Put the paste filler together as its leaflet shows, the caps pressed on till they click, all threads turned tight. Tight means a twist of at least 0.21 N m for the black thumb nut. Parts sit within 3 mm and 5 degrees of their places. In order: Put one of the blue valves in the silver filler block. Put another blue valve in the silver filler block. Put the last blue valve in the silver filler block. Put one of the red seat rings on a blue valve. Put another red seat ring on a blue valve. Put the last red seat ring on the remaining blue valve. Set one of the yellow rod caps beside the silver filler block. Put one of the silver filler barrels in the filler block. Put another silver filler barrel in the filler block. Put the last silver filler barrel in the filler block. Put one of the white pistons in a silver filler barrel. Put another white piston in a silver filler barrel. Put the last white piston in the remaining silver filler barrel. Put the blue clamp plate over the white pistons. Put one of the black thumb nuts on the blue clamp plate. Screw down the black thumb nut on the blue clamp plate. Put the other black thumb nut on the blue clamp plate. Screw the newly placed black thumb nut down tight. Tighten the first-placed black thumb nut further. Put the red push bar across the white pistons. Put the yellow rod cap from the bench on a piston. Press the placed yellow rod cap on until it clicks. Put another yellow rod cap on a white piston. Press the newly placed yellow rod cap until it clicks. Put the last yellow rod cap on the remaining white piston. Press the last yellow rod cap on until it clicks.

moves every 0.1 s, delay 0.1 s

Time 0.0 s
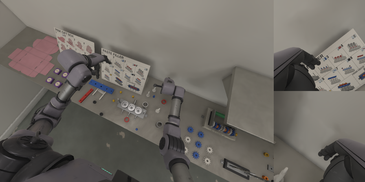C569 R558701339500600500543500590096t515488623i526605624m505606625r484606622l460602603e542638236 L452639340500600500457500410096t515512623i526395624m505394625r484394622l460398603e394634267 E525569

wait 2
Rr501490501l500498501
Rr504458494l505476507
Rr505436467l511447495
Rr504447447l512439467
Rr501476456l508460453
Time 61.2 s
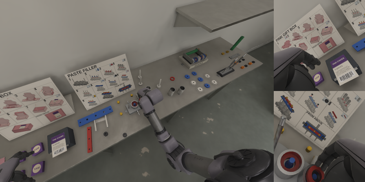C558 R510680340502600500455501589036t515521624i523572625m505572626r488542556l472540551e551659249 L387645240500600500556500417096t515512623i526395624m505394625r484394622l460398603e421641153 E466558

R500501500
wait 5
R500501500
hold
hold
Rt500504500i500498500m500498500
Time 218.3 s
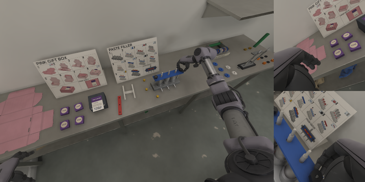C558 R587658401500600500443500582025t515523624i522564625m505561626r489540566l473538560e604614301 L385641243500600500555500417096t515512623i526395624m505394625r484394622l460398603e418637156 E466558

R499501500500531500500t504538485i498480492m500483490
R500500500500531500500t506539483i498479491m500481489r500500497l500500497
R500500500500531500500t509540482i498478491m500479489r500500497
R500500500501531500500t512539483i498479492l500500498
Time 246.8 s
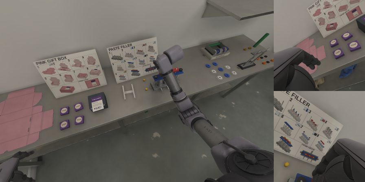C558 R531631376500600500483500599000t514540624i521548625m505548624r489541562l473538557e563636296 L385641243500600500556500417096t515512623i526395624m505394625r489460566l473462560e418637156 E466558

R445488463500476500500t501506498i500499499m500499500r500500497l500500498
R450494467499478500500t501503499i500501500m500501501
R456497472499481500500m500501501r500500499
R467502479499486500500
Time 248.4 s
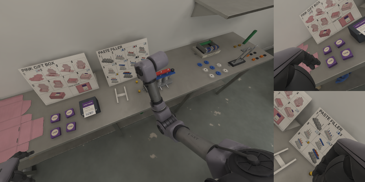C559 R524632365500600500449500586000t514539624i521549625m505548625r489541562l473538556e551641291 L399643256500600500551500414096t515512623i526395624m505394625r489460566l473462560e426639164 E466558

R501500501i500502500r500500499 B501442439
Ri500502500 B500436432
Ri500502500 B500434429
Ri500502500 B500433428
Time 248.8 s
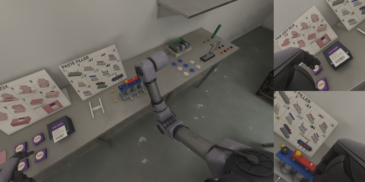C558 R521634359500600501448500585000t514539624i521549625m505548625r489541561l473538556e553643287 L398645249500600500552500415096t515512623i526395624m505394625r489460566l473462560e428641161 E466558

Ri500502500 B500434430
Ri500502500 B500434431
R501500500500500500500i500502500 B500439435
Ri500502500 B500447443
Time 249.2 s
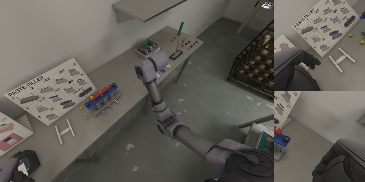C558 R524626361500600501450500587000t514539624i521549625m505548625r489541561l473538556e549636286 L398639254500600500550500413096t515512623i526395624m505394625r489460566l473462560e423634162 E466558

Ri500502500 B500456452
Ri500502500 B501465462
Ri500502500 B501476475
Ri500502500 B501488487
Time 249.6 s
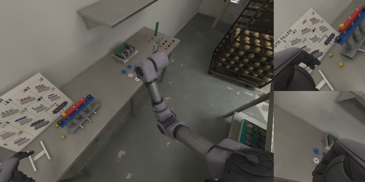C558 R511629358500600500445500584000t514539624i521549625m505548625r489541561l473538556e544639286 L391641245500600500555500416096t515512623i526395624m505394625r489460566l473462560e422637157 E466558

Ri500502500
Ri500502500
Ri500502500
Ri500502500
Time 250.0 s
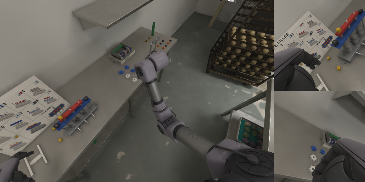C558 R506627356500600500445500584000t514539624i521549625m505548625r489541561l473538556e540636285 L386639242500600500555500417096t515512623i526395624m505394625r489460566l473462560e419634155 E466558

Ri500502500
Ri500502500
Ri500502500
Ri500502500
Ri500502500
Ri500502500
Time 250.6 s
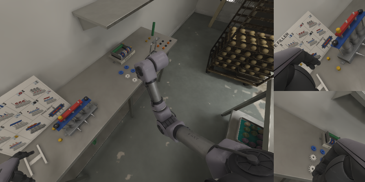C558 R506627356500600500445500584000t514539624i521549625m505548625r489541561l473538556e540636285 L387639242500600500555500417096t515512623i526395624m505394625r489460566l473462560e419634155 E466558

Ri500502500
Ri500502500
Ri500502500 E511500
Ri500502500 E536500
Ri500502500 E570501
Ri500502500 E604501
Ri500502500 E628502
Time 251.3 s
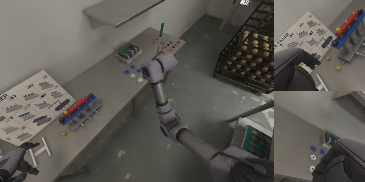C557 R515627353500600500450500587000t514539624i521549625m505548625r489541561l473538556e546636280 L390638246500600500550500414096t515512623i526395624m505394625r489460566l473462560e417634157 E476558

Rt500503498i500502500 E636502
Ri500502500 E628502
Ri500502500 E606501
Rt501504499i500502500l500500499 E571501
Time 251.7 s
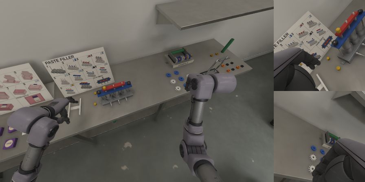C558 R571628333500600500500500600000t514539624i521549625m505548625r489541561l473538556e561638254 L408640302500600500500500400096t515512623i526395624m505394625r489460566l473462560e388636212 E507558

Ri500502500
Ri500502500
Ri500502500
Ri500502500
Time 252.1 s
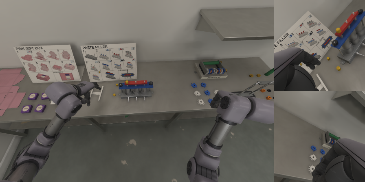C559 R599629307500600500531500595000t514539624i521549625m505548625r489541561l473538555e565638235 L435640328500600500470500405096t515512623i526395624m505394625r489460566l473462560e388636248 E518559

Ri500502500r500500499
Ri500502500
Ri500502500
Ri500502500
Ri500502500
Ri500502500
Ri500502500
Ri500502500
Ri500502500
Ri500502500 L502499503t500497501i500503501m500503500
L505498509500498500500t500494501i499506501m500507500
